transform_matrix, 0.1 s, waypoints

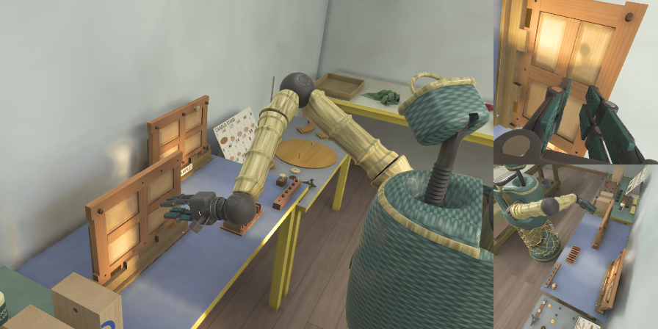R 713 157 275, 94 0 -33, 33 -1 94, 24. Base. Camera 88 1049 995, 36 -81 -46, -89 -45 8
matrix: 0.006 0.327 0.945 0.713 1.000 -0.006 -0.004 0.157 0.004 0.945 -0.327 0.275; gripper: 0.024
base: 0.000 0.000 0.000

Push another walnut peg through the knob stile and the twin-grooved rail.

matrix: 0.013 0.384 0.923 0.704 1.000 -0.004 -0.013 0.128 -0.001 0.923 -0.384 0.270; gripper: 0.023
base: -0.001 0.000 0.000
